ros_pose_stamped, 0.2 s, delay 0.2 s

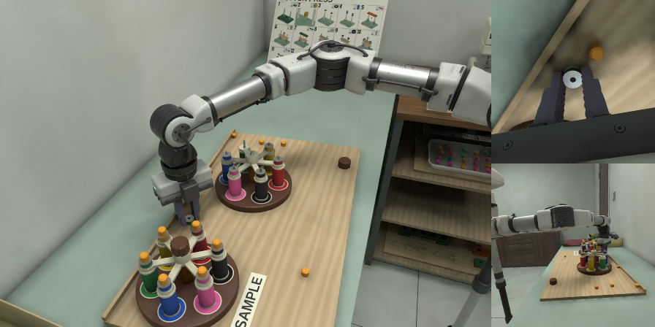R 796 293 28, 0 1 -100, -53 -85 -1, 20. Base. Camera 406 742 576, 39 -71 -58, -89 -45 -5
pose: {position: {x: 0.7964, y: 0.2927, z: 0.0279}, orientation: {x: -0.961, y: 0.278, z: 0.000, w: 0.005}}
gripper: {position: 0.0198}
base: {forward: 0.0000, left: 0.0000, turn_left: 0.000}

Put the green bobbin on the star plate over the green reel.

pose: {position: {x: 0.7942, y: 0.2833, z: 0.0736}, orientation: {x: -0.961, y: 0.278, z: -0.001, w: 0.006}}
gripper: {position: 0.0000}
base: {forward: 0.0002, left: 0.0001, turn_left: 0.000}
